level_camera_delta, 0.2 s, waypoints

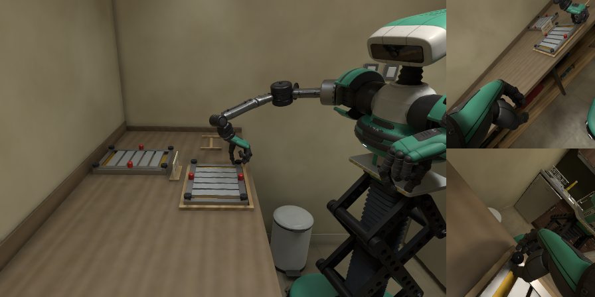R 83 527 1146, 0 100 -1, 95 0 32, 31, tips 15 24 124, 24 69 125, 6 70 125, -10 40 66, -21 39 59. L 379 288 525, 1 100 0, 98 -1 -22, 16, tips 15 -31 125, 23 -61 126, 7 -62 126, -10 -40 66, -21 -39 59. Base. Camera 573, 1 38 93, 100 -3 0

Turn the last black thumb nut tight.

R500500500500503500492t500505500i500495500m500495500r500500500l500500500 L500500500500500500501t500500500m500500500r500500500l500500499
